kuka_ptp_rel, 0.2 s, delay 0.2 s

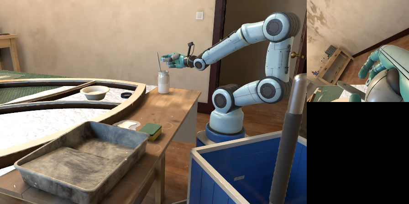R joints -18 -65 59 128 -21 -28 106, 634 212 985, 42 90 -11, 90 -43 -3, 21, tips 20 29 128, 20 83 129, 8 52 88, -12 48 76, -26 47 69. Camera -740 768 1251, 88 -33 -34, -35 -94 0

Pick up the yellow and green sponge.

PTP_REL {A1 -5.11, A2 2.86, A3 -7.85, A4 0.35, A5 -8.19, A6 6.32, A7 2.44}
GRIP(27.6)
SET_thumb({thumb_x -1.1, thumb_y -5.4, thumb_z -0.1})
SET_index({index_x -1.0, index_y 6.0, index_z 0.0})
